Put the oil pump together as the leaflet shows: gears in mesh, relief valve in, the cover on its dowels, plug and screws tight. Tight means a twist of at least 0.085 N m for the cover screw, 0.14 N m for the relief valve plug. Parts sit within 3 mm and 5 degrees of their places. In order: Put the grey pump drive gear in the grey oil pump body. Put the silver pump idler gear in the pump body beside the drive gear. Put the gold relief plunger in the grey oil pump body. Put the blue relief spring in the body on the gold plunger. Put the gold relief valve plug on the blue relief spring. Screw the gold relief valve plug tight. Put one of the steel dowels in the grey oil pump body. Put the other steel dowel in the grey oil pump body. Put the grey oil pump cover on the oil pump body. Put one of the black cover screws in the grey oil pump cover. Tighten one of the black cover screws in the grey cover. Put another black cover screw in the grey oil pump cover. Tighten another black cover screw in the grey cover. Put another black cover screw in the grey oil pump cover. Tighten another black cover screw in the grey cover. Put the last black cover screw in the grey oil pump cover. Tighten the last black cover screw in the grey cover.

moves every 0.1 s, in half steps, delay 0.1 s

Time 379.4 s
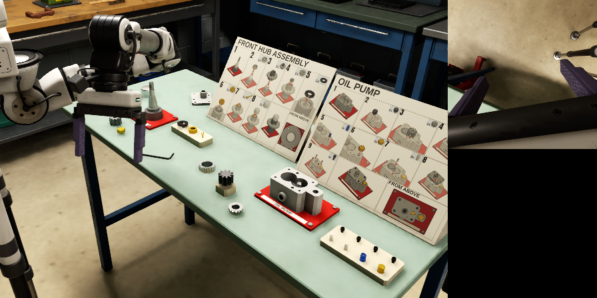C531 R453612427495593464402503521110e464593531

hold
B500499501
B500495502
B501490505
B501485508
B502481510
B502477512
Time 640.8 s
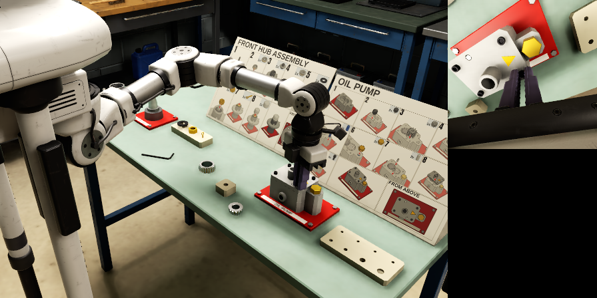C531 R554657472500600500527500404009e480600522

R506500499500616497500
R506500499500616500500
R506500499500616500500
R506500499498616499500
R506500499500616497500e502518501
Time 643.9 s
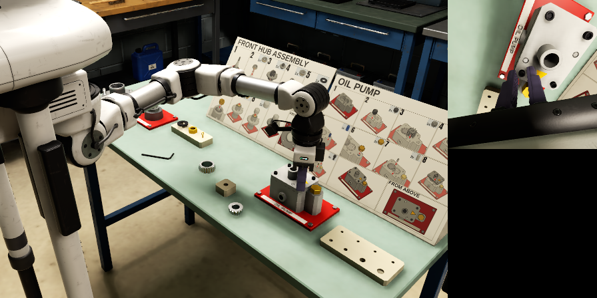C531 R555657472501600501498499600015e481607522

R500500500498384499500e500500500
R500500500498384499500
R500500500500384500500
R500500500500384500500
R500500500498384499500
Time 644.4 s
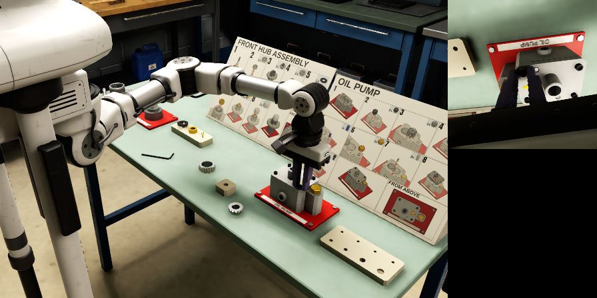C531 R555657472501600501418500557015e481606522

R500500500498384499500
R500500500500384500500
R500500500500384500500e501494498
R500500500498384499500
R500500500498384499500
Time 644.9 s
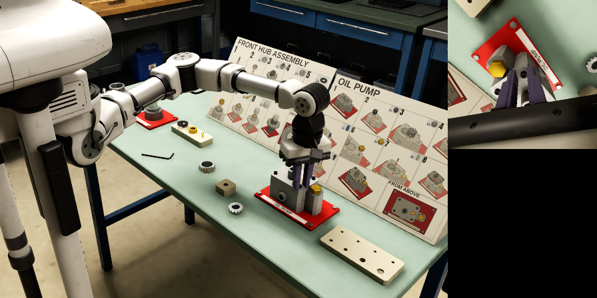C531 R555657472501600501409501458015e481604522

R500500500500384500500
R500500500500384500500
R500500500500384500500e501494498
R500500500500384500500
R500500500498384499500
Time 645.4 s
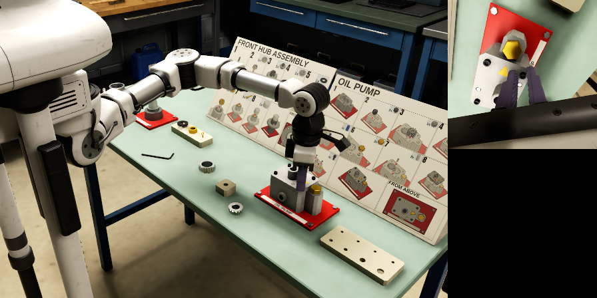C531 R555657472500600501491501400015e480601522

R500500500501384498500
R500500500500384500500
R500500500500384500500
R500500500500384500500e498490499
R500500500500392500500
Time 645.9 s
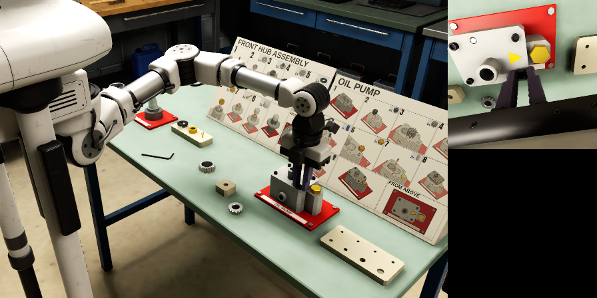C531 R555657472501600500587500451015e480598522

R500500500500430500500
R500498500500472500500
hold
R500500500500500500484
hold
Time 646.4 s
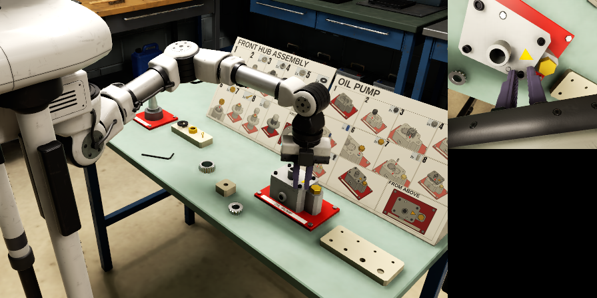C531 R555657472501600500600500491015e480596521

hold
hold
hold
hold
R503500500500508497500
R503500500501548498500
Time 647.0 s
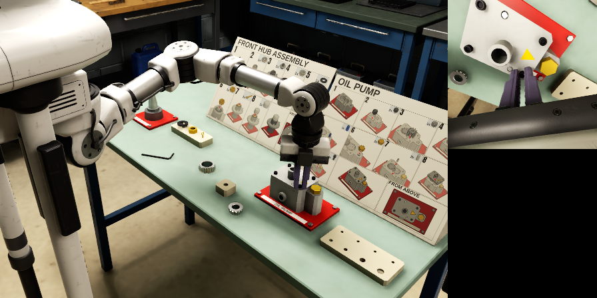C531 R555657472500600500600500491008e480596522

R503500500500590500500
R504500501500612500500
R504500501498616499500
R506500499498618499500
R506500499500618500500
